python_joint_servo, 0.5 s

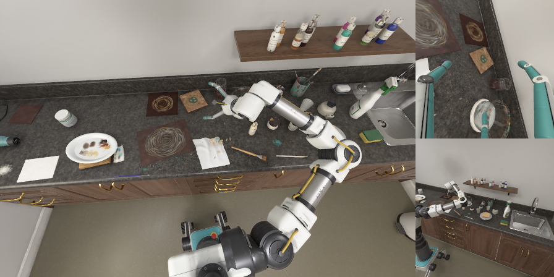R joints 116 60 -85 107 -101 68 -84, 672 -192 1126, 72 19 -66, 54 -75 37, 175, tips 0 -96 199, 84 48 200, -84 48 199. Torso joints 269. Base. Camera 134 -27 1776, 47 -10 -88, -23 -97 -1
arm.servo_j([2.023, 1.051, -1.485, 1.865, -1.770, 1.185, -1.470])
arm.gripper.move(0.175)
arm.move_thumb(0.000, -0.096, 0.199)
arm.move_index(0.084, 0.048, 0.200)
arm.move_middle(-0.084, 0.048, 0.199)
torso.move(0.269)
base.move(0.000, 0.000, 0.000)

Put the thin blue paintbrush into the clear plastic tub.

arm.servo_j([2.018, 1.069, -1.484, 1.864, -1.762, 1.175, -1.485])
arm.move_thumb(0.000, -0.096, 0.200)
arm.move_middle(-0.084, 0.049, 0.199)
base.move(0.017, 0.123, 0.000)
